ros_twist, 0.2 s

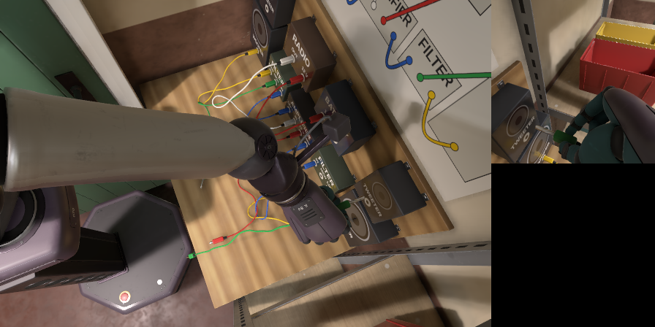R 602 -220 373, 55 4 -83, 6 -100 -1, 2, tips 17 35 124, 16 58 126, 7 45 63, -10 43 56, -22 42 51. Base. Camera 404 -233 892, 15 27 -95, 92 -38 4

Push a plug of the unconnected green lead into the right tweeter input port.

twist: {linear: {x: -0.018, y: 0.152, z: 0.008}, angular: {x: 0.00, y: 0.00, z: 0.00}}
gripper: {position: 0.000}
thumb: {thumb_x: 0.000, thumb_y: 0.000, thumb_z: 0.000}
index: {index_x: 0.000, index_y: 0.000, index_z: 0.000}
middle: {middle_x: 0.000, middle_y: 0.000, middle_z: 0.000}
ring: {ring_x: 0.000, ring_y: 0.000, ring_z: 0.000}
little: {little_x: 0.000, little_y: 0.000, little_z: 0.000}
cmd_vel: {linear: {x: 0.000, y: 0.000}, angular: {z: 0.00}}
